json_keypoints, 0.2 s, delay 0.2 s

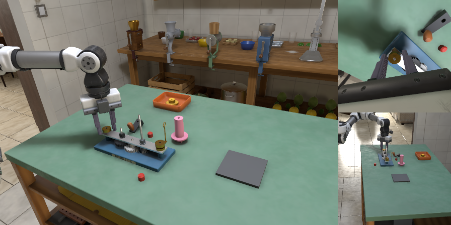R 596 -62 57, 0 1 -100, 69 -72 0, 35. Base. Camera 51 -495 458, 82 33 -47, 34 -94 -6
{"arm": {"points": [596.0, -63.0, 176.9, 577.4, -42.2, 57.0, 615.4, -82.0, 56.8]}, "base": [0.0, 0.0, 0.000]}

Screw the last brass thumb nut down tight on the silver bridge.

{"arm": {"points": [596.0, -63.1, 176.7, 568.9, -57.9, 56.7, 623.4, -66.4, 56.7]}, "base": [-0.1, 0.1, 0.000]}
